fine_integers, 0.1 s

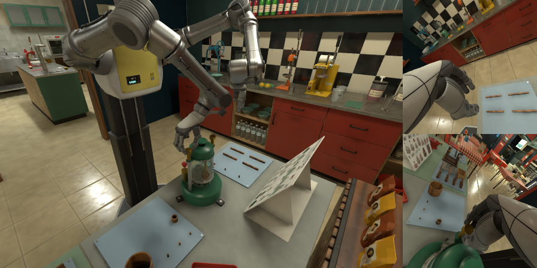R 524 -72 286, 1 0 -100, -36 -93 0, 20, tips 16 34 134, 26 70 135, 7 70 135, -11 44 66. L 523 292 352, 0 0 -100, 42 -91 0, 33, tips 14 -26 134, 25 -75 136, 7 -75 135, -11 -44 72. Base. Camera 980 -506 700, -59 65 -48, 74 67 0
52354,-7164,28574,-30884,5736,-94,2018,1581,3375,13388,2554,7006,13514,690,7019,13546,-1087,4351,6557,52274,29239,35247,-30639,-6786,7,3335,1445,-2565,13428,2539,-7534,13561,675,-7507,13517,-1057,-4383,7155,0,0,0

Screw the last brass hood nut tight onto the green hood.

52382,-7282,28567,-28772,12437,-44,492,1629,4665,13040,2452,6338,13358,664,6221,13274,-1087,4452,6259,52249,29234,35255,-30629,-6785,1,3324,1407,-2546,13430,2534,-7582,13561,698,-7439,13529,-1056,-4383,7166,2,-4,-2
